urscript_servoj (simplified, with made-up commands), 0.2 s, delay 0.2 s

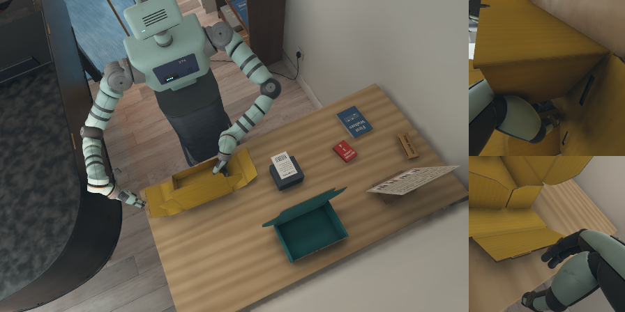R joints 23 54 0 89 102 -87 5, 505 -383 63, -10 14 -98, 87 49 -2, 46, tips 13 10 104, 17 69 106, 3 69 105. L joints 72 38 -84 93 31 -39 17, 561 8 17, 66 9 -75, -11 99 3, 0, tips 14 -37 101, 18 -48 103, 3 -46 102. Torso joints 221. Base. Camera 1002 30 1250, -40 5 -92, 36 93 -11
right: servoj([0.4031, 0.9465, -0.0040, 1.5604, 1.7771, -1.5115, 0.0815])
right: rq_move(109)
right: set_thumb([0.013, 0.010, 0.104])
right: set_index([0.017, 0.069, 0.106])
right: set_middle([0.003, 0.069, 0.105])
left: servoj([1.2505, 0.6609, -1.4662, 1.6292, 0.5393, -0.6843, 0.3019])
left: rq_move(255)
left: set_thumb([0.014, -0.037, 0.101])
left: set_index([0.018, -0.048, 0.103])
left: set_middle([0.003, -0.046, 0.102])
set_torso([0.221])
set_base([0.000, 0.000, 0.0000])

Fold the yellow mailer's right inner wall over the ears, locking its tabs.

right: servoj([0.3713, 0.8287, -0.0630, 1.6040, 1.5998, -1.4081, 0.2752])
right: rq_move(104)
right: set_thumb([0.013, 0.008, 0.104])
right: set_index([0.017, 0.070, 0.106])
right: set_middle([0.003, 0.070, 0.105])
left: servoj([1.2307, 0.6522, -1.4577, 1.6191, 0.5026, -0.6854, 0.3063])
left: set_thumb([0.016, -0.054, 0.092])
left: set_index([0.017, -0.033, 0.097])
left: set_middle([0.003, -0.043, 0.101])
set_base([0.000, 0.000, -0.0001])
